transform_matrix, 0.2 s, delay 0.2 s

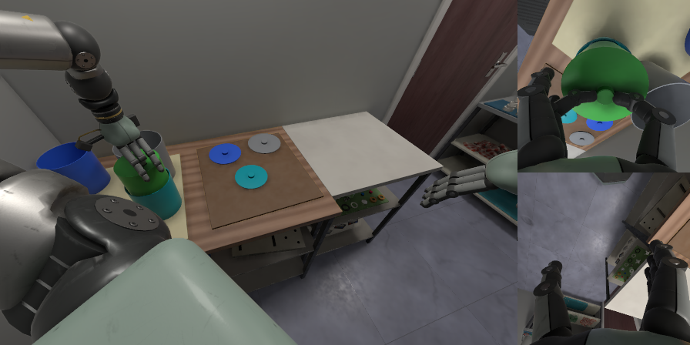R 544 -127 302, 0 0 -100, 0 100 0, 126, tips 0 -75 145, 23 74 147, 0 74 147, -23 74 147. L 217 614 233, 0 1 -100, -9 100 1, 20, tips 0 21 129, 23 -78 145, 0 -16 130, -23 -78 145. Base. Head 40 45. Camera 115 55 630, 54 45 -71, 64 -77 0
right matrix: -1.000 0.001 -0.001 0.544 0.001 1.000 -0.001 -0.127 0.001 -0.001 -1.000 0.302; gripper: 0.126; thumb: 0.000 -0.075 0.145; index: 0.023 0.074 0.147; middle: 0.000 0.074 0.147; ring: -0.023 0.074 0.147
left matrix: -0.995 -0.095 0.001 0.217 -0.095 0.995 0.006 0.614 -0.001 0.006 -1.000 0.233; gripper: 0.020; thumb: 0.000 0.021 0.129; index: 0.023 -0.078 0.145; middle: 0.000 -0.016 0.130; ring: -0.023 -0.078 0.145
base: 0.000 0.000 0.000
head: 0.699 0.787

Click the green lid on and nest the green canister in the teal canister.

left matrix: -0.995 -0.095 0.001 0.218 -0.095 0.995 0.008 0.614 -0.002 0.008 -1.000 0.165; gripper: 0.005; thumb: 0.000 0.008 0.122; middle: 0.000 0.007 0.113
head: 0.697 0.787
